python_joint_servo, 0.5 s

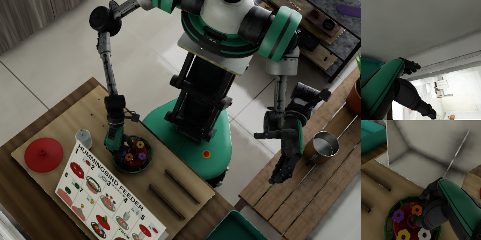R joints 36 43 -56 96 46 -46 58, 506 -101 102, -9 48 -87, 99 -3 -12, 25, tips 15 19 125, 15 75 125, 7 43 74, -10 40 66, -21 39 59. L joints 50 23 12 121 24 -88 110, 530 323 673, 83 -55 10, -55 -78 31, 96, tips 15 12 123, 21 -106 124, 4 -106 125, -13 -107 122, -28 -104 102. Torso joints 377. Base. Camera 1011 224 1628, -43 -13 -89, -47 88 10
right.servo_j([0.632, 0.759, -0.974, 1.669, 0.809, -0.800, 1.004])
right.gripper.move(0.025)
right.move_thumb(0.015, 0.019, 0.125)
right.move_index(0.015, 0.075, 0.125)
right.move_middle(0.007, 0.043, 0.074)
right.move_ring(-0.010, 0.040, 0.066)
right.move_little(-0.021, 0.039, 0.059)
left.servo_j([0.881, 0.401, 0.211, 2.105, 0.418, -1.532, 1.922])
left.gripper.move(0.096)
left.move_thumb(0.015, 0.012, 0.123)
left.move_index(0.021, -0.106, 0.124)
left.move_middle(0.004, -0.106, 0.125)
left.move_ring(-0.013, -0.107, 0.122)
left.move_little(-0.028, -0.104, 0.102)
torso.move(0.377)
base.move(0.000, 0.000, 0.000)

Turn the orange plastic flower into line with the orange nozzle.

right.servo_j([0.618, 0.724, -0.983, 1.610, 0.801, -0.792, 1.009])
right.move_thumb(0.015, 0.018, 0.125)
left.servo_j([0.881, 0.401, 0.212, 2.105, 0.418, -1.533, 1.922])
